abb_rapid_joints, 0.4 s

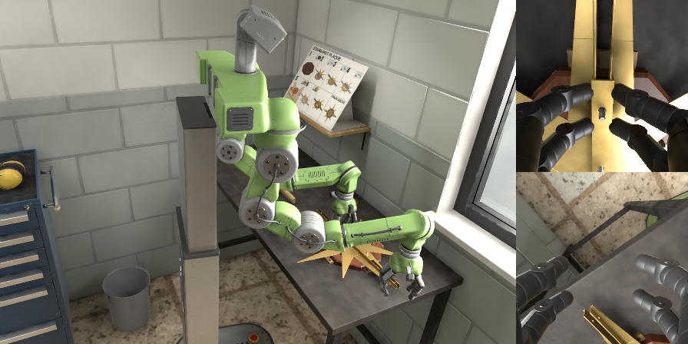R joints 18 -16 66 56 128 137 -47, 470 -326 920, 0 0 -100, -92 39 1, 58, tips 19 -37 147, 18 37 147, -18 37 146, -18 -37 146. L joints -17 -17 56 63 140 124 -14, 463 72 863, 2 -6 -100, 98 20 1, 14, tips 19 15 145, 18 -15 146, -18 -15 145, -18 15 146. Torso joints 771. Base. Camera -239 -1169 1864, 24 84 -48, 97 -24 5
T_ROB_R: MoveAbsJ [18.3,-15.6,66.4,56.5,128.3,137.1,-47.0], vmax, fine, tool0;
T_ROB_R: g_MoveTo 57.6;
T_ROB_R: Set_thumb [18.5,-37.0,146.6];
T_ROB_R: Set_index [18.4,36.6,146.5];
T_ROB_R: Set_middle [-18.4,37.1,146.2];
T_ROB_R: Set_ring [-18.4,-36.6,146.3];
T_ROB_L: MoveAbsJ [-16.5,-16.8,55.7,62.9,139.7,123.6,-14.2], vmax, fine, tool0;
T_ROB_L: g_MoveTo 13.5;
T_ROB_L: Set_thumb [18.5,14.7,145.4];
T_ROB_L: Set_index [18.4,-14.8,145.6];
T_ROB_L: Set_middle [-18.4,-14.7,145.5];
T_ROB_L: Set_ring [-18.4,14.9,145.8];
Set_torso [770.8];
Set_base [0.0,0.0,0.0];

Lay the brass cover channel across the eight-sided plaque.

T_ROB_R: g_MoveTo 58.0;
T_ROB_R: Set_thumb [18.5,-36.6,146.6];
T_ROB_R: Set_index [18.4,36.5,146.5];
T_ROB_R: Set_middle [-18.4,36.9,146.2];
T_ROB_R: Set_ring [-18.4,-36.5,146.3];
T_ROB_L: MoveAbsJ [-16.5,-16.8,55.8,62.8,139.6,123.8,-14.3], vmax, fine, tool0;
T_ROB_L: g_MoveTo 18.1;
T_ROB_L: Set_thumb [18.5,17.5,145.5];
T_ROB_L: Set_index [18.4,-17.5,146.0];
T_ROB_L: Set_middle [-18.4,-16.3,145.8];
T_ROB_L: Set_ring [-18.4,17.7,146.1];
Set_base [0.0,-0.1,0.0];
